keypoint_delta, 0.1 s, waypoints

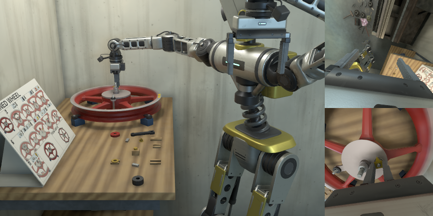R -241 475 1788, 0 100 0, 1 0 100, 21. L 218 183 820, 0 100 0, -100 0 -3, 110. Base. Camera 616, 0 32 95, 100 1 0

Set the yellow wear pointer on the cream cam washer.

R500508501500499519500500477 L499499501502501500502500499 B499500500
